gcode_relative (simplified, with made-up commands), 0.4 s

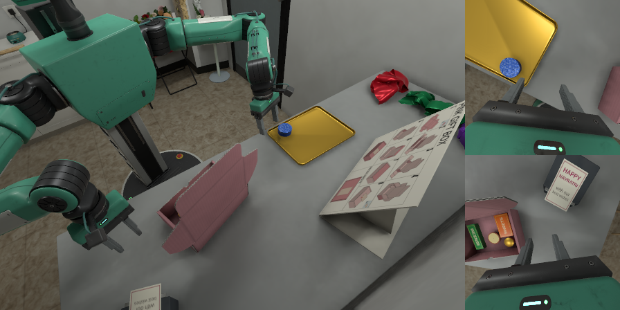R 584 -301 180, 18 0 -98, -2 -100 -1, 41. L 604 272 110, 21 -1 -98, -1 -100 0, 75. Base. Camera 933 -253 695, -46 44 -77, 77 63 -9

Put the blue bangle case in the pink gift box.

T1 G91 G1 X-0.1 Y0.5 Z0.2
T2 G91 G1 X1.0 Y86.4 Z-11.3 A-0.2 B0.4 C-0.1 S78.1
